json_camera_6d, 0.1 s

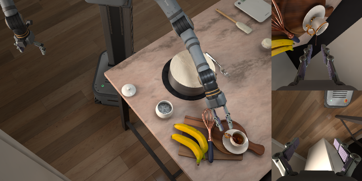R -532 -200 1351, 1 47 88, 99 12 -7, 106. L 398 156 1152, 37 93 5, 79 -28 -55, 30. Camera 1245, -1 -47 -88
{"right": {"position": [-0.532, -0.200, 1.351], "rotation": [0.138, -0.875, 0.464, 0.990, 0.118, -0.074], "gripper": 0.106}, "left": {"position": [0.398, 0.156, 1.152], "rotation": [0.496, -0.239, 0.834, 0.786, -0.283, -0.549], "gripper": 0.030}}

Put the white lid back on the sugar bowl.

{"right": {"position": [-0.532, -0.200, 1.351], "rotation": [0.138, -0.874, 0.465, 0.990, 0.118, -0.073], "gripper": 0.106}, "left": {"position": [0.394, 0.149, 1.152], "rotation": [0.496, -0.239, 0.835, 0.788, -0.280, -0.548], "gripper": 0.030}}
